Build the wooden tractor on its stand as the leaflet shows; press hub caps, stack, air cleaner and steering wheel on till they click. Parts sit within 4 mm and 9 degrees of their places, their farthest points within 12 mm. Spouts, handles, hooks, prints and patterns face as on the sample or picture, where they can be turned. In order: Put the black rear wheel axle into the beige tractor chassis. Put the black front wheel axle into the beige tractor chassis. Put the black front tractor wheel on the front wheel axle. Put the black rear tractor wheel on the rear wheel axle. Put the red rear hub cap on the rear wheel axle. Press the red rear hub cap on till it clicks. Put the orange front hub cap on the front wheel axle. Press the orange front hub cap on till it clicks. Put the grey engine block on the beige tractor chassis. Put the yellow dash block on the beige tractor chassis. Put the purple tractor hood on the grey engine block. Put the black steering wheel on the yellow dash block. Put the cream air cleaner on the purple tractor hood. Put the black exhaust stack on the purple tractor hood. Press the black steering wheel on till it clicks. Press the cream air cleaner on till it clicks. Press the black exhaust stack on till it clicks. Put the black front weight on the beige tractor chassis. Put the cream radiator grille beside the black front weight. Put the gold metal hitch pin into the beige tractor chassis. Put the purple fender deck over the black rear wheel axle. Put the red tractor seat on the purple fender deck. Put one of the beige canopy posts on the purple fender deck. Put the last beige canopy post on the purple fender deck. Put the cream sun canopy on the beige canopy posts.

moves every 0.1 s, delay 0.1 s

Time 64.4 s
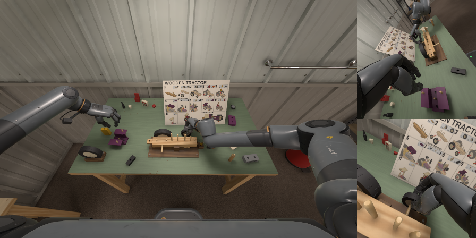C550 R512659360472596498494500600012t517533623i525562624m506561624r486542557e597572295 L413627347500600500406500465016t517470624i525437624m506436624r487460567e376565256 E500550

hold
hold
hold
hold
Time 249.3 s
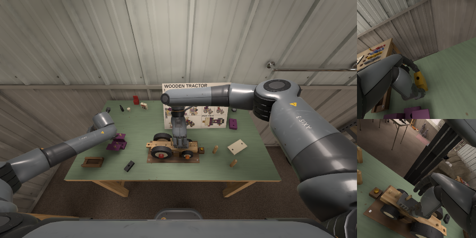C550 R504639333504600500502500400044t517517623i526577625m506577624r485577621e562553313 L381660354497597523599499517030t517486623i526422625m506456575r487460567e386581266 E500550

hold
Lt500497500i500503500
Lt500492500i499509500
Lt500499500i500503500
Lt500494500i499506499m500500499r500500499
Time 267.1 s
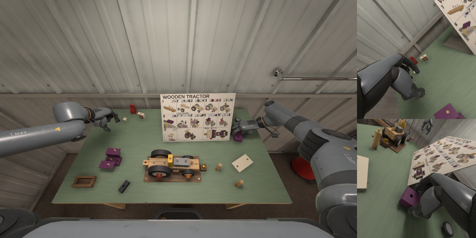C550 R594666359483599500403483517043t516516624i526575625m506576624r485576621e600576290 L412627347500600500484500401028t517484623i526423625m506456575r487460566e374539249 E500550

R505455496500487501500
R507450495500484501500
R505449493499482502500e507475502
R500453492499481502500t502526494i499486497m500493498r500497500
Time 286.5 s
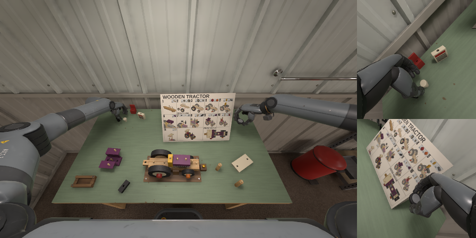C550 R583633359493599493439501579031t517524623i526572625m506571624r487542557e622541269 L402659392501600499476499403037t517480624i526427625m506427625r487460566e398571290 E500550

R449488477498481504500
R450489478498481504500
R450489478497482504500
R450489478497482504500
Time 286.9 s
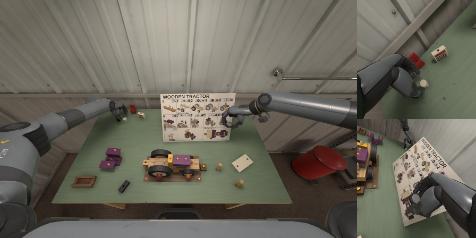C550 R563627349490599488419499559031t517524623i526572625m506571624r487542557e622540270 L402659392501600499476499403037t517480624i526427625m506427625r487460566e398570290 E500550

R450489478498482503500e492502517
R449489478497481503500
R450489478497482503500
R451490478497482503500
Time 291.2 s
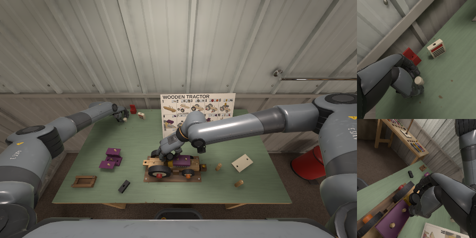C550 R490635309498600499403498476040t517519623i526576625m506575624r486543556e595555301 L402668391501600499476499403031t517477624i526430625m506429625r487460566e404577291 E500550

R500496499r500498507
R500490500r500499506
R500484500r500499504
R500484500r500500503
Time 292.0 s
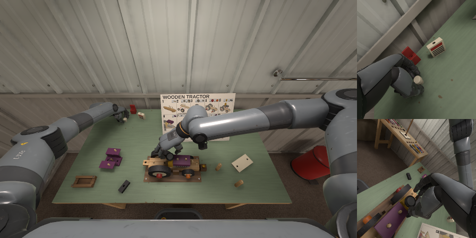C550 R491628309498600499403498476043t517517623i526577625m506576624r487540566e597551301 L402668391501600499475499403031t517477624i526430625m506429625r487460566e404577292 E500550

Lt500497500i500503500m500503500
Lt500492500i499509500m500509500
Lt500498500i500502500m500501500
Lt500494499i500503499m500503499r500500499
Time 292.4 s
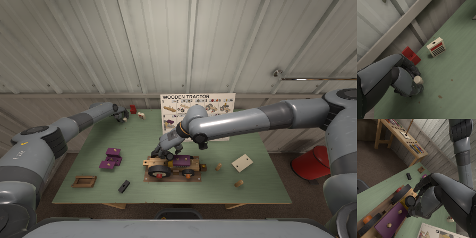C550 R491628309498600499403498476043t517517623i526577625m506576624r487540567e597551301 L402668391501600499475499403021t517472624i525435625m506435625r487460566e404577292 E500550

Lt500497500i500505500m500505500r500500501
Lt500496500i500505500m500505500
Lt500502500i500499500m500505500r500500501
Lt501495498i500501499m500500499r500500499
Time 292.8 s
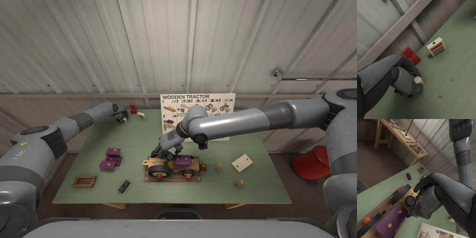C550 R491628309498600499403498476043t517517623i526577625m506576624r487540567e597551301 L402668391501600499475499403018t516472624i525437625m506438625r487460567e404577292 E500550

Lt501489497i500504498m500502498r500500497
hold
Li500505499m500503499r500500497
Lt501492498r500500497
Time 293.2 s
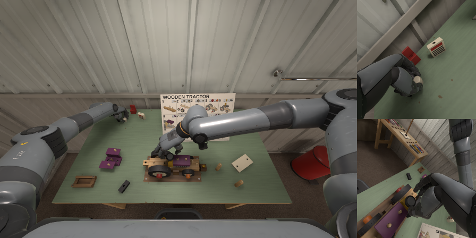C550 R491628309498600499403498476043t517517623i526577625m506576624r487540567e597551301 L402668391501600499475499403016t517469623i525436624m506437624r487460564e404577291 E500550

Lt501493498r500500497
Lr500500497
hold
Lr500500497
hold
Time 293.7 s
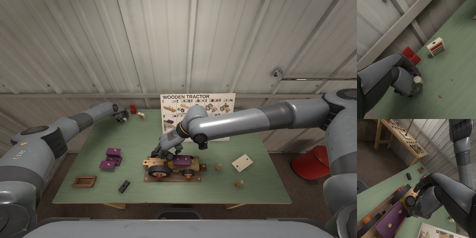C550 R491628309498600499403498476043t517517623i526577625m506576624r487540567e597551301 L402668391501600499475499403016t517469623i525437625m506437624r487460560e404577292 E500550

R501500500
R507500503500501500500 L500498500r500499499
R515500506500503500500 L500495500
R529499512500506500500e520489485 L501489499
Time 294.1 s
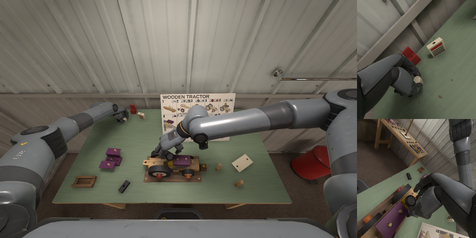C550 R492628309498600499403498476043t517517623i526577625m506576624r487540567e598551300 L402668391501600499475499403016t517469623i525437625m506437624r487459558e404577291 E500550

R541499518500508499500 L504482498501502500500r500499499
R548499521500509499500 L511472496501506500500
R551499521500509500500 L517462493500509499500
R551499521500509500500 L522455491499512500500e479471491
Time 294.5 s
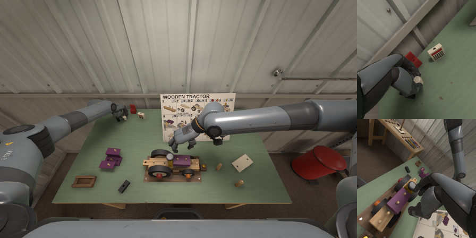C550 R507628316499600499401499487043t517517623i526577625m506576624r487540567e608546291 L404660391501600500472500404016t517469623i525437625m506437624r487458557e398572289 E500550

R551500522500509499500 L525452490500514500500t501490498i500506498m500504498r500499500e482470492
R551499523500509499500 L527451490500515499500t502489497i499507498m500505498
R550499522500510499500 L526451490499514499500
R550499522500510499500 L527453490499515500500t502488497
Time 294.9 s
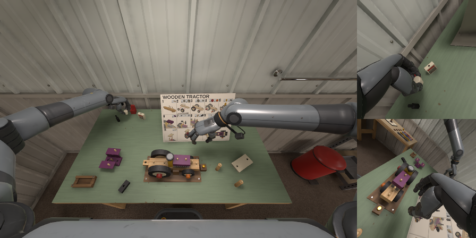C550 R529628326498600499400498500043t517517623i526577625m506576624r487540567e617542279 L414641387501600500454500411015t517469623i525437624m506438624r486457557e390560285 E500550

R551500522500509499500 L528456490500515500500
R551499522500509499500 L529464489499516499500
R550499522500510499500e504494489 L529471489499517499500
R550499522500510500500e503494491 L531480488500518500500e502493504
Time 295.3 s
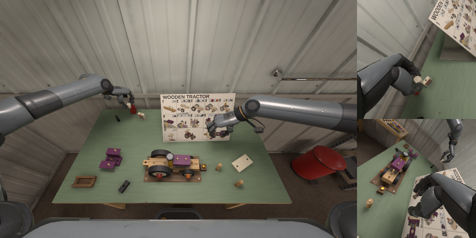C550 R553627337499600500401499516043t517517623i526577625m506576624r487540567e622539270 L428621382501600499433500425015t517469623i525437625m506438624r486457557e387552283 E500550

R549499522500509500500 L532487486500518500500e503495504
R545499519500508499500 L533493486499518499500t501491497i500506498m500504498e505500506
R539500516500507499500 L534498485499519499500t501493498m500503499e508504510
R527500512500505499500 L534500485499519500500
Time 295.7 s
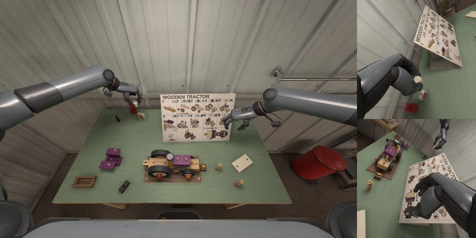C550 R571627345499600500404499528043t517517623i526577625m506576624r487540567e622538268 L440616377501600499418500443015t517469623i525437625m506438624r486457557e389551284 E500550

R516499508500503499500 L533499486500519500500i500505499
R507500503500502500500 L533501485500519500500
L533500485500519500500
L534499484500519500500
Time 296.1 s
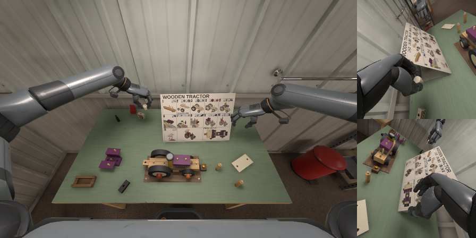C550 R579627349500600500406500533043t517517623i526577625m506576624r487540567e622539267 L454616371500600498405499469016t517469623i525437625m506438624r486457557e392553288 E500550

L534500484500519500500
L534500485499519500500e518503516
L533500486499519500500e519501516
L533500485500519500500
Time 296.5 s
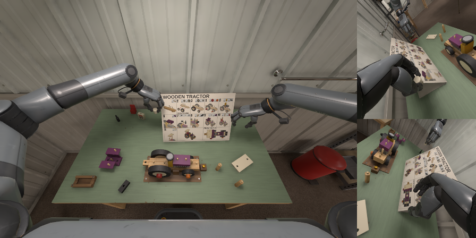C550 R579626349500600500406500533043t517517623i526577625m506576624r487540567e623539268 L469616365499600498400499497016t517469623i525437625m506438624r486457557e398556294 E500550

L533500485500519500500
L534499484500519500500
L533500484500519500500
L530501481500519500500
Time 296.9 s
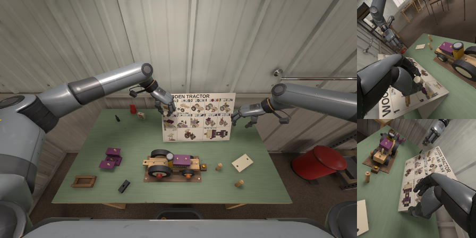C550 R579626349500600500406500533043t517517623i526577625m506576624r487540567e623538267 L485616358498600498404499529016t517469623i525437625m506438624r486457557e410558302 E500550

L526504476499519500500
L520507470500519500500e511503505
L514510465500519500500e504502501
L508513458500519500500e497505497
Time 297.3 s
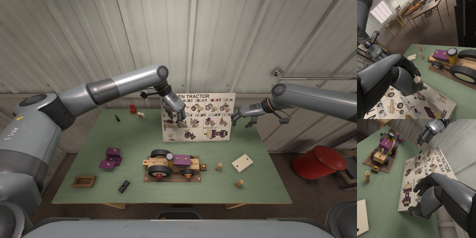C550 R579626349500600500406500533043t517517623i526577625m506576624r487540567e622538267 L496618347498600499416499555016t517469623i525437625m506438624r486457557e415559304 E500550

L504515452500518500500e493507495
L500517449499518500500e492508494
L499518449499519500500e494508495
L499517453500517500500t501490498i500506498
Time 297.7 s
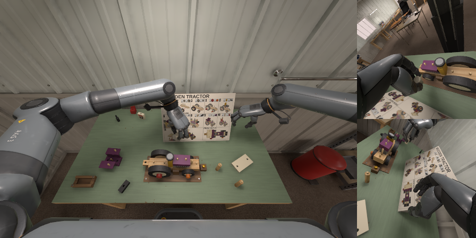C550 R579627349500600500406500533043t517517623i526577625m506576624r487540567e623539268 L498625326498600499435499576016t517469623i525437625m506438624r486457557e412563302 E500550

L499514459500514500500t501492498i500505498m500502499
L499510470499510500500
L500506482499506500500
L500503492m500503499
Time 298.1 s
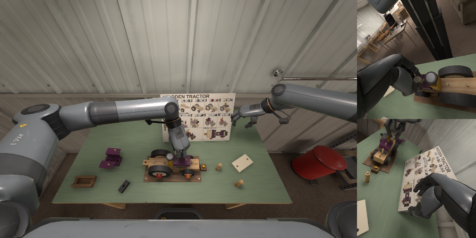C550 R579627349500600500406500533043t517517623i526577625m506576624r487540567e622539268 L498631311498600500450499587016t517469623i525437624m506438624r486457557e411566301 E500550

L500501498500501500500
hold
hold
hold
L500501500
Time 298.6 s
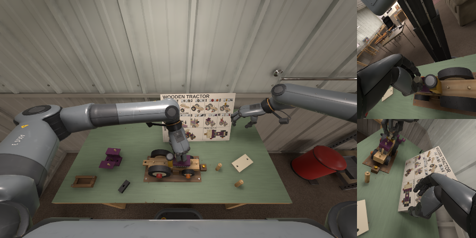C550 R579627349500600500406500533043t517517623i526577625m506576624r487540567e622539267 L498631310498600499451499587016t517469623i525437624m506438624r486457557e411566301 E500550

L500502500
L500504500
L500505500
L500507499
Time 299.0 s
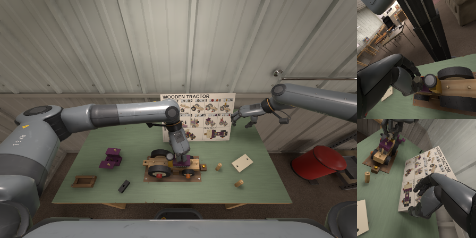C550 R579627349500600500406500533043t517517623i526577625m506576624r487540567e622539267 L498632310497600499451499587016t517469623i525437624m506438624r486457557e411566301 E500550

L500507499
L500507500
L500506501
L500505500
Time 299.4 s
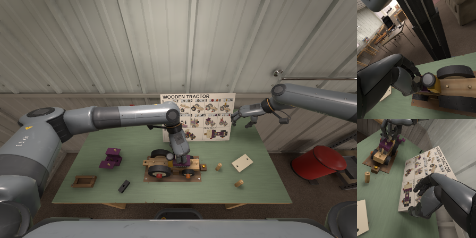C550 R579627349500600500406500533043t517517623i526577625m506576624r487540567e622539267 L498635310497600499451499587016t517469623i525437624m506438624r486457557e411568300 E500550

L500503500
hold
hold
hold
hold
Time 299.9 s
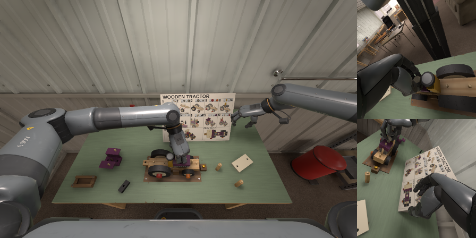C550 R579627349500600500406500533043t517517623i526577625m506576624r487540567e622539267 L498636310498600499451499587016t517469623i525437624m506438624r486457557e412568300 E500550

hold
Lt500496499i500503499m500501499
Lt499500500i500501500m500501500
L500499500t500501500i500499500m500499500
Lt500502500i500498500m500498500
L500500500t501502500i500497500m500497500
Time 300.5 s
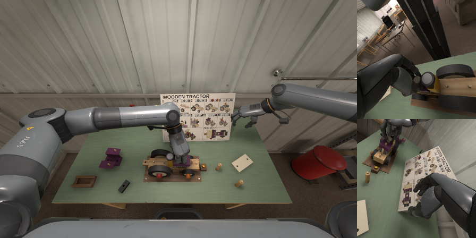C550 R579627349500600500406500533043t517517623i526577625m506576624r487540567e622539267 L498636310497600499451499587019t516471623i525435624m506436624r486457557e411568300 E500550

Lt500503500i500497500m500497500
Lt500504500i500497500m500496500r500501502
L500499500r500502506
L500495500i500498500m500497500r500502507
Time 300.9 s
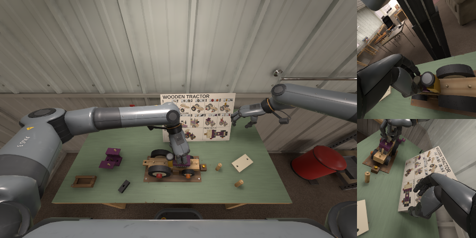C550 R579627349500600500406500533043t517517623i526577625m506576624r487540567e622539267 L498636310497600499451499587027t516475623i525432624m506432624r487458559e411568300 E500550

L499490500r500501506
L498484500r500501504
L497480502500499500500t500502500i500499500e496486502
L494481504499496500500e493486500
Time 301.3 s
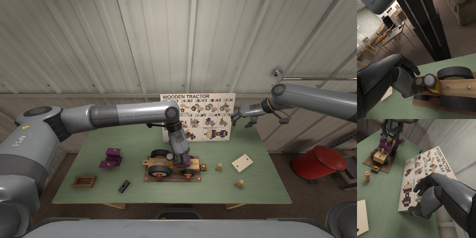C550 R579627349500600500406500533043t517517623i526577625m506576624r487540567e622539267 L497631310498600500451499587029t516475623i526430624m506430624r487460566e411567300 E500550

L491486507499493500500r500500501e490492496
L487491510500491500500
L484493512500489500500
L481494514500487500500
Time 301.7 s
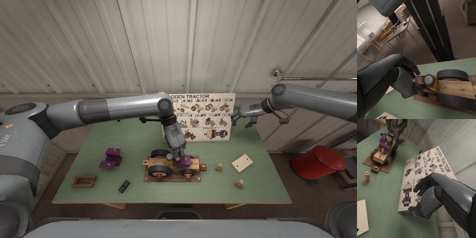C550 R579627349500600500406500533043t517517623i526577625m506576624r487540567e622539267 L493626313498600499442499581031t516477623i526430624m506430624r487460567e406562299 E500550

L479496516500485500500
L476498518500483500500
L475499520500482500500
L474500520500482500500
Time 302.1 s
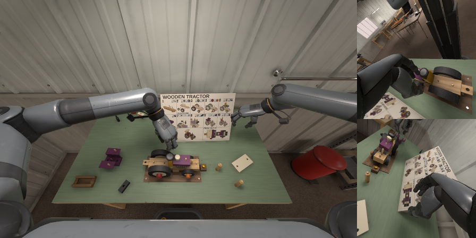C550 R579627349500600500406500533043t517517623i526577625m506576624r487540567e622539267 L482624322498600498422500563031t516477623i526430624m506430624r487460567e396559291 E500550

L473501520500482500500
L474500521500481500500e485492485
L474500521500481500500e486489486
L474500521500482500500
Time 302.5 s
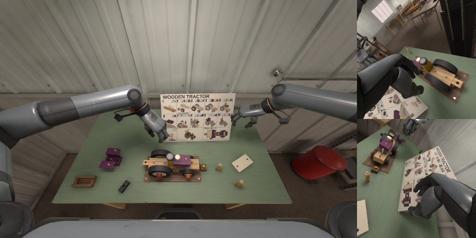C550 R579627349500600500406500533043t517517623i526577625m506576624r487540567e623539267 L472624329499600498409500542031t516477623i526430624m506430624r487460567e390557286 E500550

L473500520500482500500
L473500520500481500500
L473500520500481500500
L474500521500481500500
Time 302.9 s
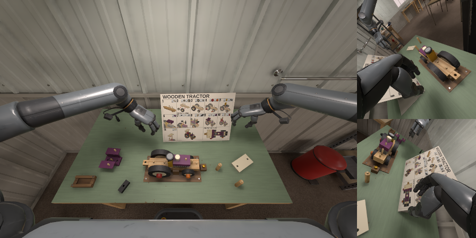C550 R579626349500600500406500533043t517517623i526577625m506576624r487540567e623538267 L460624338499600497401500516031t516477623i526430624m506430624r487460567e385553280 E500550

L474500521500482500500
L474500521501482500500
L474500520501481501500
L473500520500481501500
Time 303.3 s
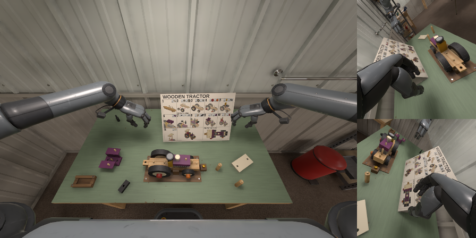C550 R579626349500600500406500533043t517517623i526577625m506576624r487540567e622538267 L449624347500600498401500488031t516477623i526430624m506430624r487460567e382551275 E500550

L473500520500481500500
L474500521500481500500e497494495
L474500521500482500500e497492496
L474500521501482500500e498496496
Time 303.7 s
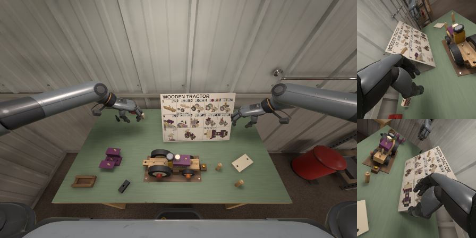C550 R579626349500600500406500533043t517517623i526577625m506576624r487540567e623539267 L437624355501600497408499461031t516477623i526430624m506430624r487460567e381550272 E500550

L474500520501481500500e499498497
L473500520500481500500
L473501520500481500500
L474503520500482500500
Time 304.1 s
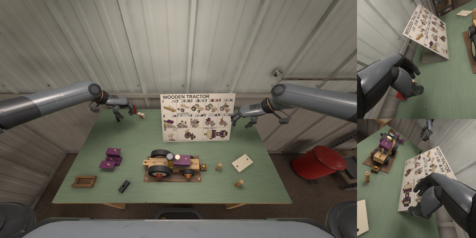C550 R579627349500600500406500533043t517517623i526577625m506576624r487540567e622539268 L426624364502600498423500437031t516477623i526430624m506430624r487460567e380549271 E500550

L474506520500482501500
L474511520500481501500
L474515521501481500500
L474520521501481500500
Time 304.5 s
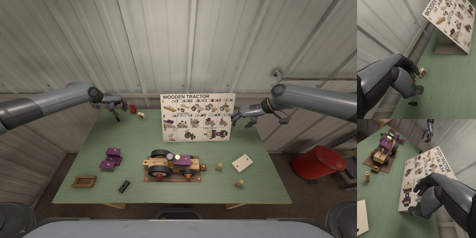C550 R579627349500600500406500533043t517517623i526577625m506576624r487540567e622539267 L414628373502600498443499418031t516477623i526430624m506430624r487460567e381550272 E500550

L474525520500481501500
L474527520500482501500
L474528521501482500500
L474529521501481501500e513515516
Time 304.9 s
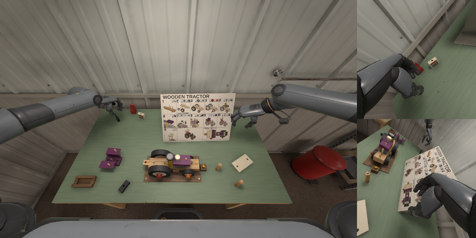C550 R579627349500600500406500533043t517517623i526577625m506576624r487540567e623539267 L403638381502600498467499405031t516477623i526430624m506430624r487460567e384555277 E500550

L474529520501481501500
L477525519501483501500
L480523515500486500500
L485516511500490500500
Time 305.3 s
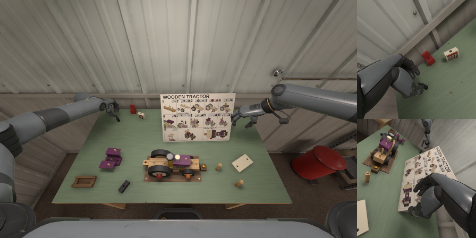C550 R579627349500600500406500533043t517517623i526577625m506576624r487540567e623539267 L391650390502600499495499400031t516477623i526430624m506430624r487460567e392565285 E500550

L491510506500494501500
L496504503501497501500
hold
hold
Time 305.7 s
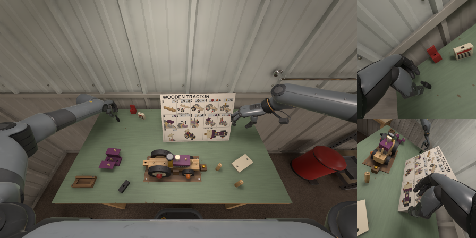C550 R579627349500600500406500533043t517517623i526577625m506576624r487540567e622539267 L389653392502600500501500400031t516477623i526430624m506430624r487460567e394567287 E500550

hold
hold
L500503500
L501505500
L501510500
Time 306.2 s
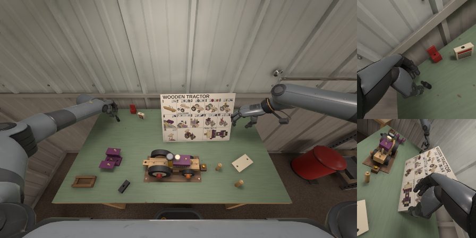C550 R579627349500600500406500533043t517517623i526577625m506576624r487540567e622539267 L389654392502600500501500400031t516477623i526430624m506430624r487460567e394568287 E500550

L500513499t500497500i500502500m500502500
L500517499t501497500i500501500m500501500
L501518500t501493499i500502500m500503500r500500498
L500518500t501500500i500499500m500500501r500499500
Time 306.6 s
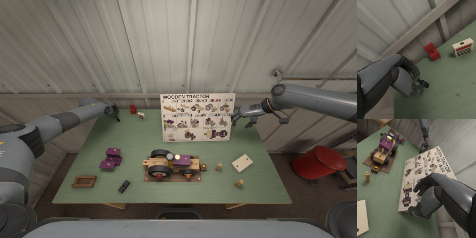C550 R579627349500600500406500533043t517517623i526577625m506576624r487540567e623539267 L389659392502600500501500400028t517475623i526431624m506431624r487460567e396571288 E500550

L500516500t500496500i500502500m500502500r500500499
L500512500t500502501i500501500m500501500r500500501
L500507500t500498500m500503499
Lt500502500m500499500
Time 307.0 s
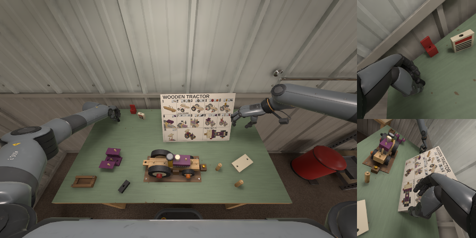C550 R579627349500600500406500533043t517517623i526577625m506576624r487540567e622539267 L389666392502600500501500400023t517472624i525432624m506433624r487460566e401576290 E500550

Lm500499500
L500500500t500498500i500502500m500502500
Lt500496500i500504500m500504500
Lt500496500m500504500
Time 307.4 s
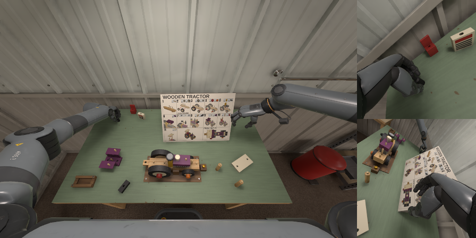C550 R579627349500600500406500533043t517517623i526577625m506576624r487540567e623539267 L389666392502600500501500400022t517472623i525433624m506434624r487460567e402576290 E500550

Lt500496500i500504500m500504500
Lt500497500i500504500m500504500
Lt500497500i500504500m500505500
Lt500501500i500500501m500505500
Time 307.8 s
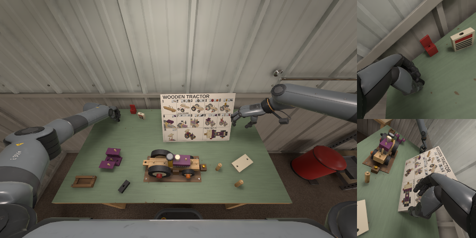C550 R579627349500600500406500533043t517517623i526577625m506576624r487540567e622539267 L389666392502600500501500400013t517468624i525438625m506439624r487460567e402576290 E500550

Li500499500m500502500
Lt500494498i500502499m500501499r500500499
Lt501489497i500505498m500502498r500500497
Lt500493498i500503499m500501499
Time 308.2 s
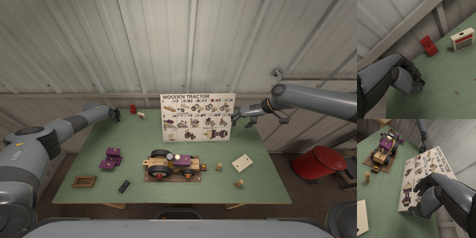C550 R579627349500600500406500533043t517517623i526577625m506576624r487540567e622539267 L389666392502600500501500400012t517469623i525438625m506441625r487460566e402576290 E500550

Lt500494499i500503499m500503499r500500497
Lt501493498i500504499r500500497
L500498500t501492498m500504498r500500497
L500495500i500505499r500500497
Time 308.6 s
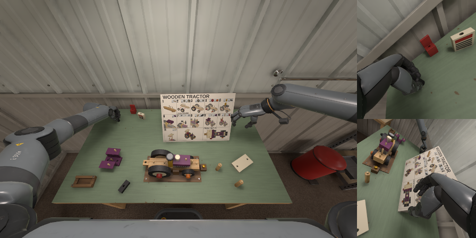C550 R579627349500600500406500533043t517517623i526577625m506576624r487540567e623539267 L389666392502600500501500400010t517467623i525438624m506441624r487460562e402576290 E500550

L500490500t501492498r500500497
L500487499
L500487499r500499498
L500488500
